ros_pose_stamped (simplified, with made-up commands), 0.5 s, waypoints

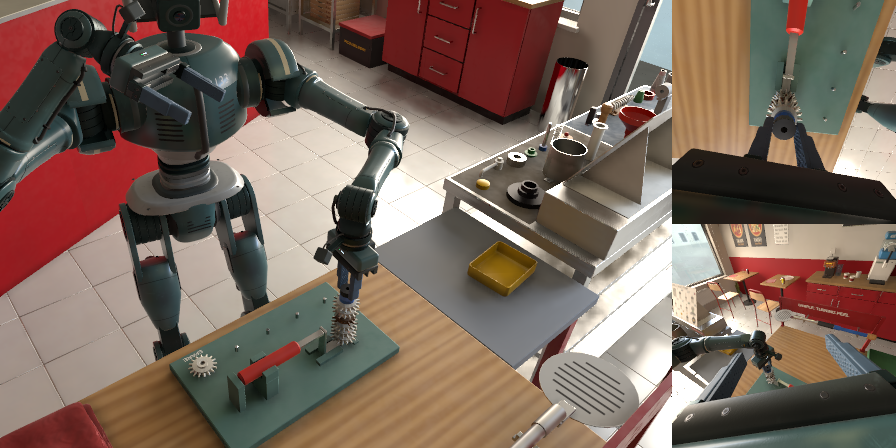R 438 -87 587, 69 62 -37, 70 -70 14, 110. L 539 150 178, 1 -2 -100, -100 -6 0, 29. Base. Camera 1228 -327 977, -67 43 -61, 50 86 5
right_pose: {position: {x: 0.4384, y: -0.0868, z: 0.5873}, orientation: {x: -0.748, y: -0.353, z: -0.539, w: 0.159}}
right_gripper: {position: 0.1100}
left_pose: {position: {x: 0.5393, y: 0.1496, z: 0.1782}, orientation: {x: 0.728, y: -0.685, z: 0.008, w: 0.004}}
left_gripper: {position: 0.0290}
base: {forward: 0.0000, left: 0.0000, turn_left: 0.000}

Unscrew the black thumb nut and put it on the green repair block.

right_pose: {position: {x: 0.4385, y: -0.0871, z: 0.5871}, orientation: {x: -0.748, y: -0.353, z: -0.539, w: 0.159}}
left_pose: {position: {x: 0.5391, y: 0.1492, z: 0.1783}, orientation: {x: 0.987, y: -0.158, z: 0.005, w: 0.007}}
left_gripper: {position: 0.0235}
